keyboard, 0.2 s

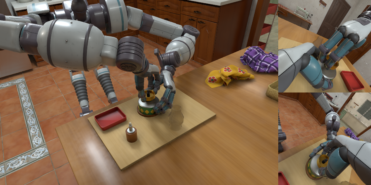R 6 471 670, 1 100 0, 57 0 82, 46, tips 21 24 153, 34 91 155, 9 91 155. L 11 522 676, -73 47 -49, -55 1 83, 84, tips 22 -7 153, 30 -111 155, 7 -111 154. Base. Camera 1388, -4 57 82, 100 7 0

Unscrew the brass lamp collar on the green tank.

R> q24 x15 L> x15
